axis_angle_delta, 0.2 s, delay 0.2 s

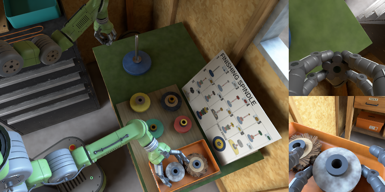R 491 -454 57, 18 -85 -50, -98 -21 0, 106, tips 18 -61 147, 18 60 146, -18 44 148, -18 -45 148. L 631 287 75, 0 0 -100, -57 82 0, 10, tips 18 13 146, 18 -13 146, -18 -22 147, -18 23 146. Base. Camera 283 -482 1073, 28 34 -90, 80 -60 2

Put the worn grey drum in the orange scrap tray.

right position: 0.0 0.0 -0.6; rotation: 0.63 -0.42 0.66 0.2; gripper: 10.5; thumb: 0.0 0.0 0.0; index: 0.0 0.0 0.0; middle: 0.0 -1.8 -0.2; ring: 0.0 1.8 -0.2
left position: 0.0 0.0 0.0; rotation: -0.99 0.13 -0.02 0.1; gripper: 0.0; thumb: 0.0 -1.1 -0.5; index: 0.1 1.3 -0.6; middle: 0.1 3.0 -1.4; ring: 0.1 -2.6 -1.0
base: 0.0 0.0 0.0
